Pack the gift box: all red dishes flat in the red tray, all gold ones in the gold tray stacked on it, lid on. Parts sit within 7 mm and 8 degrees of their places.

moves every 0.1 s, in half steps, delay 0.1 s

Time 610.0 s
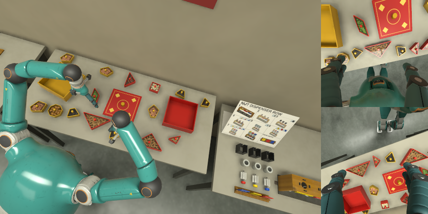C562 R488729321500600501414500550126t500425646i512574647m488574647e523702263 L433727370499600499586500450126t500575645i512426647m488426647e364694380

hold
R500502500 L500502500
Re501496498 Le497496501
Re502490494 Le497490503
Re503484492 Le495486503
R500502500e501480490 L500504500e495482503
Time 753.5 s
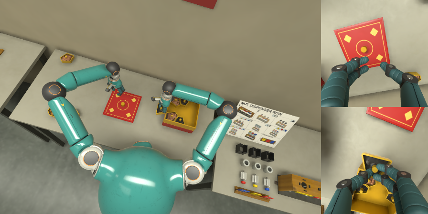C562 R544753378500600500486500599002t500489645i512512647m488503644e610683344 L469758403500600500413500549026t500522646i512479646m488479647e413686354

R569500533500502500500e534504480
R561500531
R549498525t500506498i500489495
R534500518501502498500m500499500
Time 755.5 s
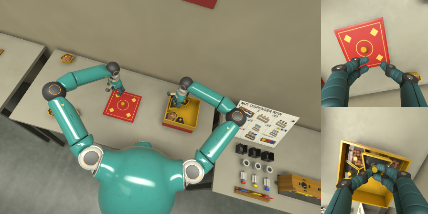C562 R564756387497600500491499600002t500489645i512512647m488503644e622688338 L469758403500600500413500549026t500522646i512479646m488479647e414686354

R493524502
R494524500
R498524499t500505498
R500526500
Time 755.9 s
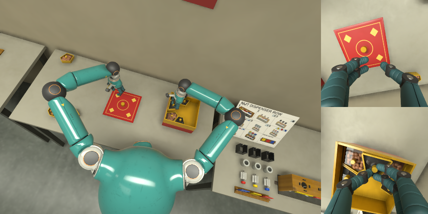C562 R563761388497600500491499600002t500489645i512512647m488503644e621689340 L469758403500600500413500549026t500522646i512479646m488479647e414686354

R500526500
R500524500
R498520499
R498514499
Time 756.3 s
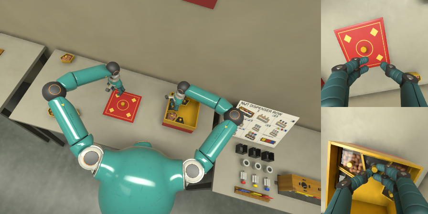C562 R563767388497600500491499600002t500488645i512512647m488503644e621692341 L469758403500600500413500549026t500522646i512479646m488479647e414686354

R500510500
R500508500
hold
R500502500
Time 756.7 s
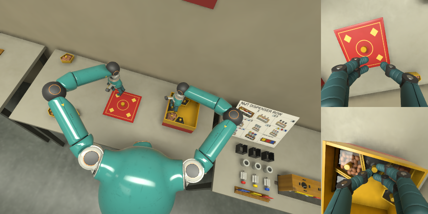C562 R563769388497600500491499600002t500488645i512512647m488503644e621693342 L469758403500600500413500549026t500522646i512479646m488479647e414686354

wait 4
R500502500t500503499i500495498
Rt500501500i500499500
Rt500498500i500502500m500502500
R500498500t500497500i500503500m500503500
R500492500t500496500i500504500m500505501e496490499
R497484501t500492500i500507500m500512501
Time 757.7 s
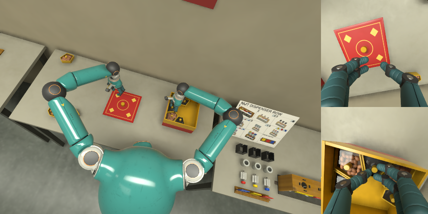C562 R563769388497600500491499600006t500486645i512514647m488505644e621693342 L469758403500600500413500549026t500522646i512479646m488479647e414686354

R492466499i500507500m500513502
R482452496i500505499m500511501
R463452490501500498500
R442464485499500497500m500504501
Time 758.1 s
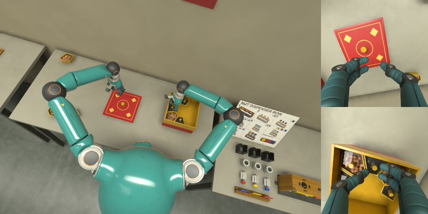C562 R561761387497600501491499600024t500478645i512521647m488518646e619688341 L469758403500600500413500549026t500522646i512479646m488479647e414686354

R423482479499500497500e448478525
R415494476499500496500
R423498479
R440500484
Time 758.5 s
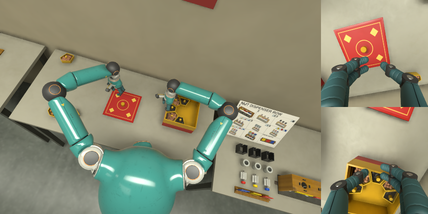C562 R544758382500600500491500600026t500478645i512521646m488521647e607685347 L469758403500600500413500549026t500522646i512479646m488479647e414686355

R463500490
R483500494500500500500
R492500497
hold
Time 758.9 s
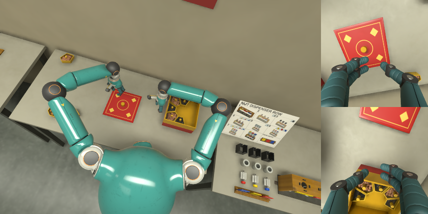C562 R537758381500600500491500600026t500478645i512521646m488521647e603685349 L469758403500600500413500549026t500522646i512479646m488479647e414686354

hold
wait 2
B500501501
B501505502
B502512504
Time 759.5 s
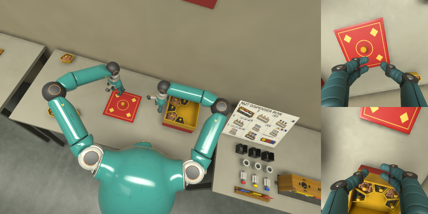C562 R536758381500600500490500600026t500478645i512521646m488521647e602685349 L468758403500600500413500549026t500522646i512479646m488479647e413686354

B504518507
B505523510
B505527512
B505531513
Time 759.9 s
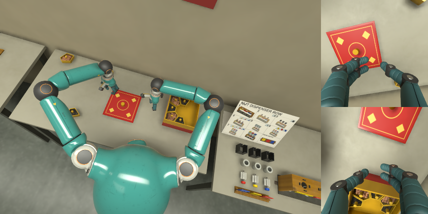C562 R526758384500600500488500599026t500478645i512521646m488521647e594685353 L457758404500600500412500547026t500522646i512479646m488479647e405686355

B506533514
B507535514
B507536515
B507536515
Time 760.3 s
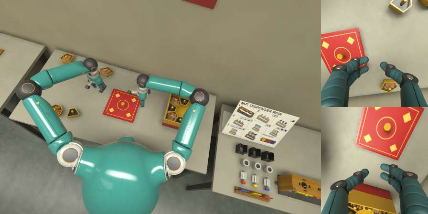C562 R507758388500600500484500599026t500478645i512521646m488521647e577685360 L438758406500600500410500543026t500522646i512479646m488479647e388686354

B506534514
B506531513
B505527512
B504523510
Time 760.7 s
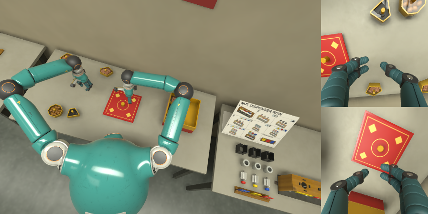C562 R488758392500600500480500598026t500478645i512522646m488521647e559685367 L418758406500600500408500539026t500522646i512479646m488479647e370686353

R502500501 B503518507
B503513505
B502507503
B501503502
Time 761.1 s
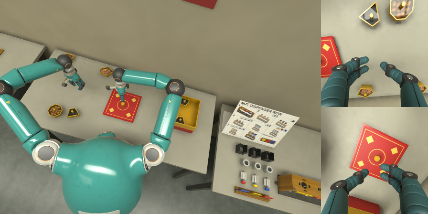C562 R478757394500600500478500597026t500478645i512522646m488521647e548685371 L407758407501600500407501537026t500522646i512479646m488479647e359686352

B501505502
B503511505
B506518508
B508524510
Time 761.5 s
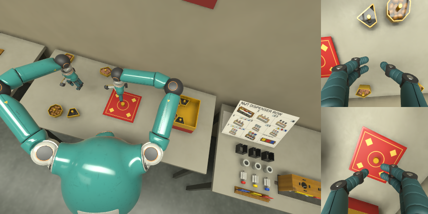C562 R473757395500600500476500597026t500478645i512521646m488521647e542685373 L402758407500600500407500536026t500522646i512479646m488479647e354686351

B510528512
B511532514
B511534515
B511536516
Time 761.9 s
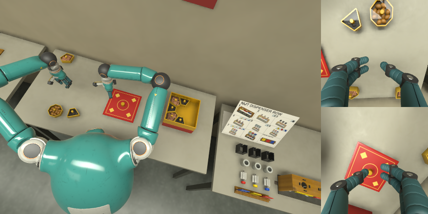C562 R455758399500600500473500596026t500478645i512522646m488521647e525685380 L384758408500600500405500532026t500522646i512479646m488479647e338686351

B511535516
B511535515
B511533514
B510530513
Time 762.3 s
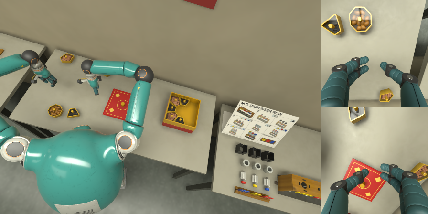C562 R436758402500600500469500595026t500478645i512522646m488521647e510685385 L365758408500600500404500528026t500522646i512479646m488479647e324686349

B509526512
B507520509
B505515507
B503509504
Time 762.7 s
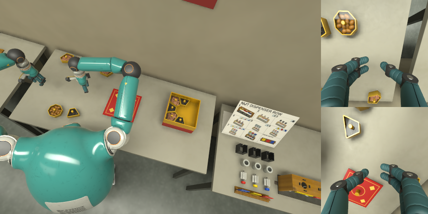C562 R421758404500600500465500594026t500478645i512522646m488521647e493685391 L349758408501600500403501525026t500522646i512479646m488479647e308686347

hold
hold
hold
R501500503 L506498496500502500500
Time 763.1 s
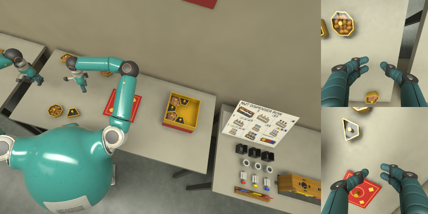C562 R420757404500600500465500594026t500478645i512522646m488521647e492685391 L349758408500600500403500525026t500522646i512479646m488479647e308686347

R501500509 L511496491500506500500
R508500521 L531496477500514500500
R517500537 L554498463500524500500
R525500557500502500500 L573500452500532500500
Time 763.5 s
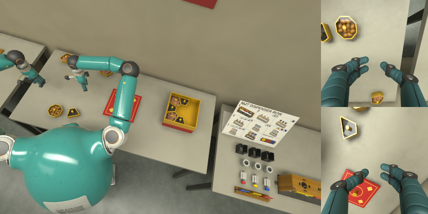C562 R421758408500600500465500594026t500478645i512522646m488521647e492685391 L353757404500600500405500532026t500522646i512479646m488479647e308686347

R529502573 L582500445500536500500
R534504583500502500500 L585500440500538500500
R536506588e504518506 L585500440498538499500
R537516590502502501500e495520509 L585500440498538499500
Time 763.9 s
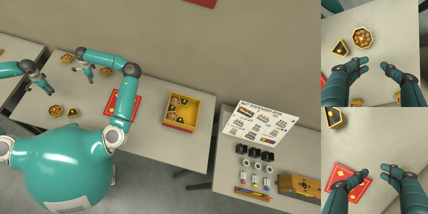C562 R429758426500600499467501594026t500478645i512522646m488521647e495690393 L373757391500600500419500559026t500522646i512479646m488479647e313683351

R536530590 L585500440500536500500e538480525
R536546590 L585500440501538498500e547480528
R536554588500502500500 L582500443498536499500
R535558585 L575500447498534499500
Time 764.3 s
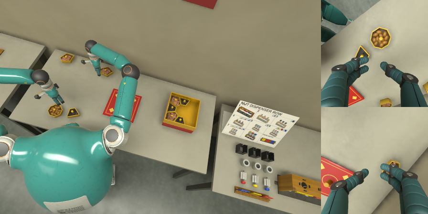C562 R436765443500600499468500595026t500478645i512522646m488521647e493696395 L389757379500600501436499577026t500522646i512479646m488479647e320680355

R531562578503502499500 L563502456498528499500
R525550563 L541498471499518497500
R518536546 L520498485501508498500
R510522528 L506500494
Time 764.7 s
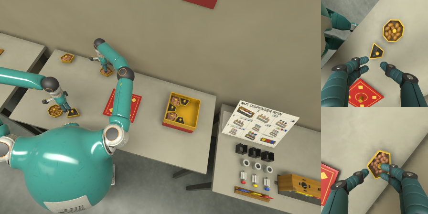C562 R443778460500600499469501595026t500478645i512522646m488521647e484710398 L401757371500600500451500587026t500522646i512479646m488479647e330678361

R504512514
hold
hold
hold
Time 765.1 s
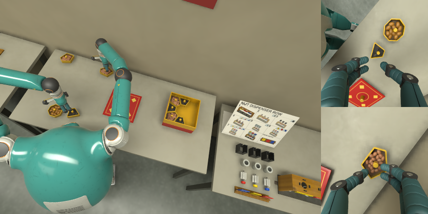C562 R443779461500600500469500595026t500478645i512522646m488521647e483711399 L401757371500600500451500587026t500522646i512479646m488479647e330678361

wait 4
R497500501
hold
R498500499 L499500502
hold
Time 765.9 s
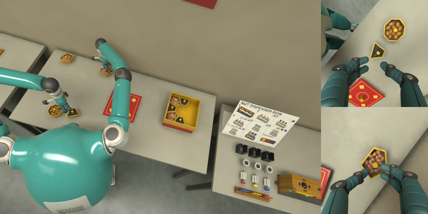C562 R443779461500600500469500595026t500478645i512522646m488521647e482711399 L401757371500600500451500587026t500522646i512479646m488479647e330678361

hold
R499504502t500504500i500496500m500495500 L498500499500502500500
R497510501t500505500 L499500497498504499500
R496518501t500505500i500496500m500494500 L499500497498504499500
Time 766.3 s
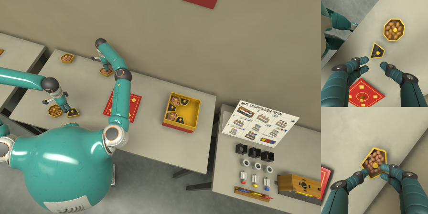C562 R443780462500600500469500595022t500480645i512520646m488519647e482712399 L400757371500600500452500588026t500522646i512479646m488479647e330678361

R497522501t500505500i500496500m500494500 L498500499500504500500
R499520502t500505500i500496500m500494500
R500514500t500505500i500496500m500495500
R500508500t500504500i500495500
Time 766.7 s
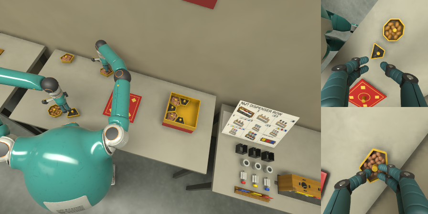C562 R443784462500600500469500595010t500486645i512515646m488512647e481714399 L400757371500600500454500589026t500522646i512479646m488479647e329678361

hold
Rt500504498i500497499m500496498
Rt500512494i500491496m500491496 L500500500
Rt500517491i500488494m500488494
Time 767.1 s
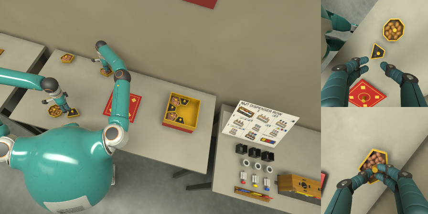C562 R443784462500600500469500595004t500489645i512514647m488506645e481715399 L400757371500600500454500589026t500522646i512479646m488479647e329678361

Rt500513493i500488495m500492496
R500498500t500511495i500487495
R501492498t500511495i500486495m500497499
R506478496t500512495i500485495m500496499
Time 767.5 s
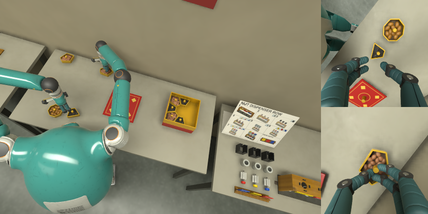C562 R443784462500600500469500595000t500491644i512514646m488501642e481715399 L400757371500600500454500589026t500522646i512479646m488479647e329678361

R515464494i500485494e522470497
R529450489499498502500e540458494
R544436483499496502500t500510496i500487495m500498499
R559430475500494500500t500508497i500488496m500499500
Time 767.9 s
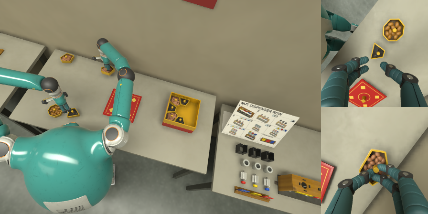C562 R448774459499600500467500595000t500492644i512515647m488500643e490706397 L400757371500600500454500589026t500522646i512479646m488479647e329678361

R571430469498492499500t500507497i500489496m500500501
R576430466498492499500t500505497i500490496m500501500
R578434467498492499500t500504498i500491497m500501500
R580446468500492500500t500503499i500492497m500502501e576466462
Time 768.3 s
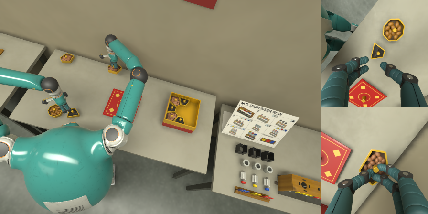C562 R464759452500600500462500592000t500491645i512515647m488502644e508697391 L400757371500600500454500589026t500522646i512479646m488479647e329678361

R581462466499492502500i500491497e572472461
R579478465497492501500t500504498i500490496m500501500e568484459
R579490465498492499500t500505498e564490460
R579496465498492499500i500492497
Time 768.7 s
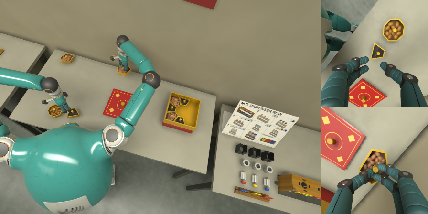C562 R479753446499600500457499590001t500490645i512514647m488503644e519693384 L400757371500600500454500589026t500522646i512479646m488479647e329678361

R581500466498492499500i500491497
R580496468500492500500t500506498m500499500
R579502465500492500500i500490497
R579502465498492499500
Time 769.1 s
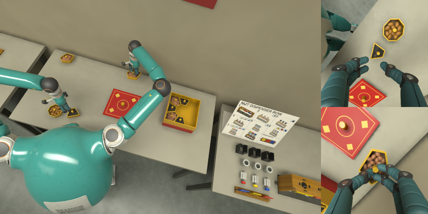C562 R497753438499600500452500587001t500490645i512514647m488503644e533693375 L400757371500600500454500589026t500522646i512479646m488479647e329678361

R579500465498492499500t500505498i500491497
R578500467500492500500t500504498i500492497m500501500
R579500465500492500500t500503499i500493497m500502501
R579498465498492499500t500502499i500494497
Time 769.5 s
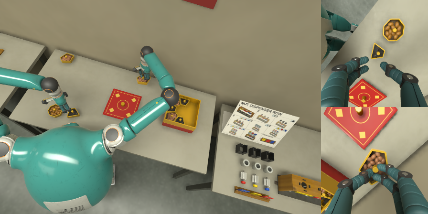C562 R516753430500600500446500584002t500490645i512514647m488503644e545694361 L400757371500600500454500589026t500522646i512479646m488479647e329678361

R579498465498492499500m500502501
R580500468500492500500i500494498
R581500466500492500500t500504498i500493498
R578500467500492500500t500506498m500499500
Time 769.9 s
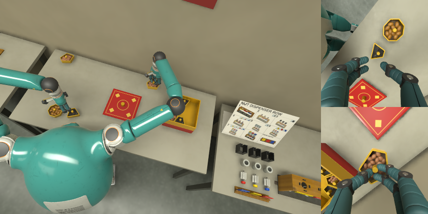C562 R533753422500600500441500580003t500489645i512514647m488505645e552696350 L400757371500600500454500589026t500522646i512479646m488479647e329678361

R578500467500492500500i500492497
R581500466500492500500
R579498465500492500500t500505498i500493497
R579500465501492498500t500504499
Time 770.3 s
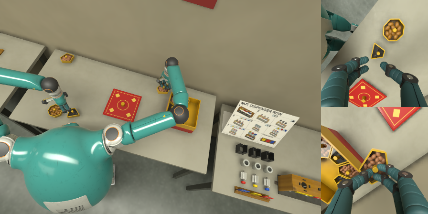C562 R548754415499600500436500577002t500490646i512514647m488504645e555696342 L400757371500600500454500589026t500522646i512479646m488479647e329678361

R579500465501492498500t500503499i500494498m500501500
R579500465498492499500t500502499i500495498
R579498465498492499500m500502501
R580498468500492500500i500496499
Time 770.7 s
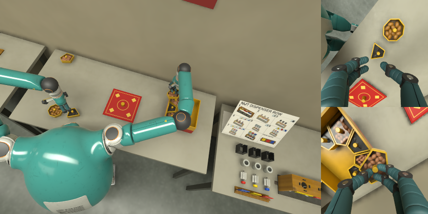C562 R568753407500600500431500573003t500489646i512514647m488504645e557697333 L400757371500600500454500589026t500522646i512479646m488479647e329678361

R581500466500492500500i500495499
R579500465500492500500t500504499i500495498
R578500467501492498500i500494498
R573500470501492498500t500503499i500495498
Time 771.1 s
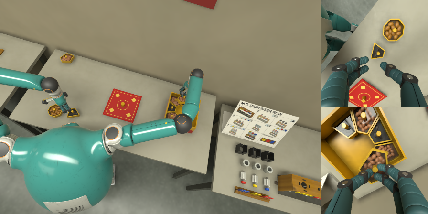C562 R585754399500600500427500568003t500489646i512514647m488505646e558697330 L400757371500600500454500589026t500522646i512479646m488479647e329678361

R564500473500494500500t500502499i500496499
R549498478498496499500m500501500
R535498484499496497500t500502499i500497499
R520502492m500502500
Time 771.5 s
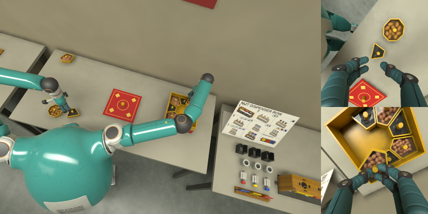C562 R595753395500600500425500566004t500489646i512514647m488506646e558697331 L400757371500600500454500589026t500522646i512479646m488479647e329678361

R509504497
R503502499i500496498m500501500
Rt500503499i500495498m500499500
Rt500504498i500494498m500498499
